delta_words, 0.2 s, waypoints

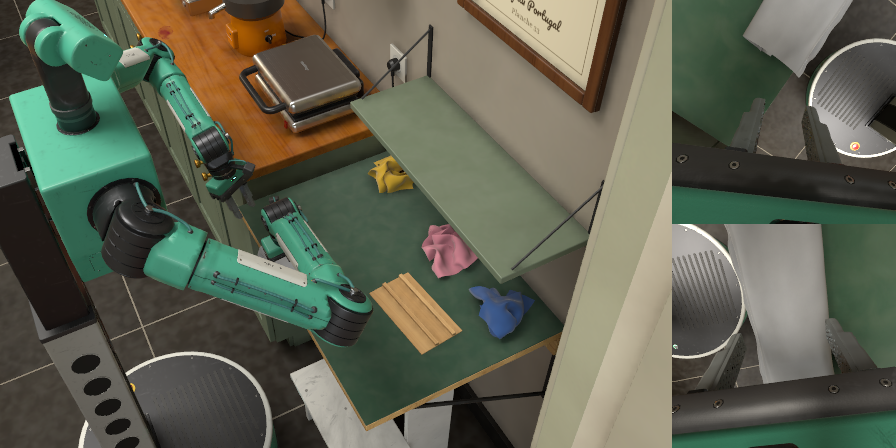R -188 1441 1247, 1 98 19, 89 -9 44, 80. L -309 1383 1386, 27 96 -9, -62 10 -78, 38. Base. Camera 1504, -4 72 69, 100 5 0

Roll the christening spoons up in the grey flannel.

R right 16 away 26 tipnear 2 tipleft 5 L right 11 up 9 away 18 tipnear 4 ccw 5 tipleft 3 open 3
